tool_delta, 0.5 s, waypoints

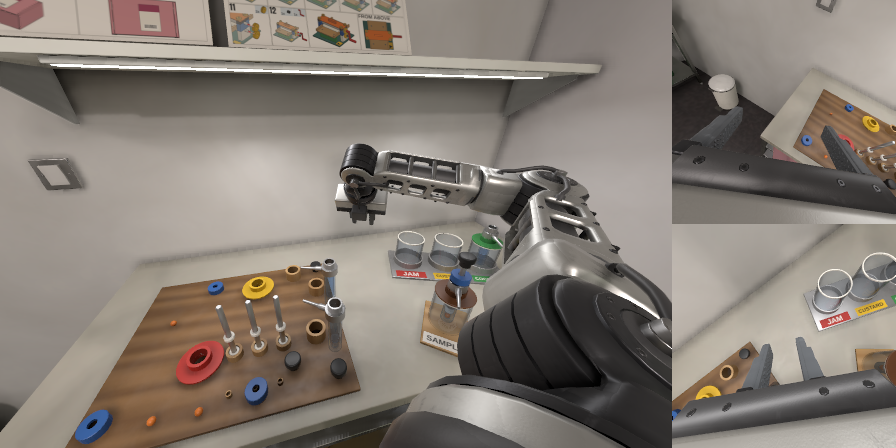R 71 271 523, 14 81 57, 97 -1 -23, 33. L -470 203 2, -49 54 68, 81 -1 59, 110. Base. Head -48 29. Camera 1371, 0 48 88, 100 0 0

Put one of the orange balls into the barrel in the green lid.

R377376408505496494500 L500500500 B500500500
